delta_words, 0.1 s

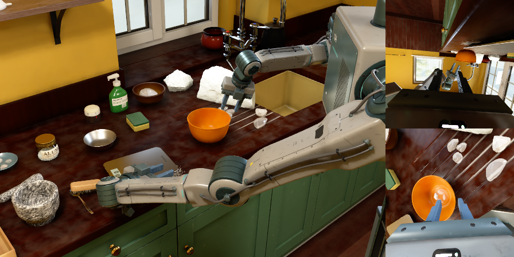R 131 778 1437, -25 94 24, 97 24 4, 40. L -94 813 1094, 67 19 72, -73 0 68, 36. Camera 909, 0 52 86, 100 1 0

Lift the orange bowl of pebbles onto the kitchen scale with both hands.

R right 13 down 4 near 12 ccw 1 L right 0
